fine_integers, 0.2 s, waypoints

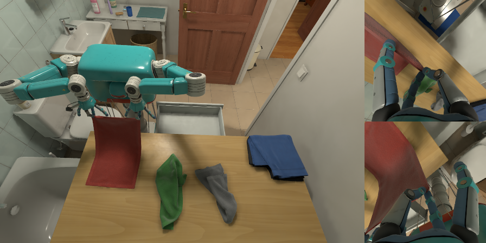R 304 -108 1065, 10 1 -99, -99 -6 -10, 0, tips 0 -7 125, 75 0 122, 0 6 127, -75 0 122. L 304 154 1070, 10 -1 -99, -99 6 -10, 0, tips 0 2 123, 77 0 122, 0 -10 123, -83 0 119. Base. Camera 883 376 1881, -57 2 -82, -3 100 4
30423,-10760,106499,-22303,21016,-1052,0,0,-686,12463,7480,0,12188,0,557,12747,-7538,0,12226,30375,15402,107023,-21099,22306,-1192,0,0,166,12306,7661,0,12173,0,-1048,12318,-8316,0,11873,0,0,0

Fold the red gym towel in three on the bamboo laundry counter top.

30513,-10962,107272,-22036,21316,-1059,0,0,1909,10564,7489,0,12181,0,-3443,9547,-7512,0,12225,30356,15305,108095,-21434,22073,-1079,0,0,-2034,10605,7645,0,12182,0,2146,9877,-8514,0,11703,-13,0,1
